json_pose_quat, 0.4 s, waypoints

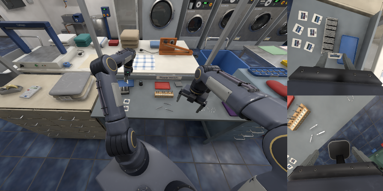R 442 55 213, 0 0 -100, 0 -100 0, 110. L 435 589 135, -22 18 -96, 65 76 0, 49. Camera 33 51 679, 50 41 -77, 64 -77 0
{"right": {"position": [0.442, 0.055, 0.213], "rotation": [0.001, 1.000, 0.000, -0.001], "gripper": 0.110}, "left": {"position": [0.435, 0.589, 0.135], "rotation": [0.134, -0.344, -0.928, -0.049], "gripper": 0.049}}

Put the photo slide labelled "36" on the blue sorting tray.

{"right": {"rotation": [0.000, 1.000, 0.000, -0.001]}, "left": {"position": [0.449, 0.621, 0.125], "rotation": [-0.071, -0.321, -0.944, 0.025], "gripper": 0.047}}
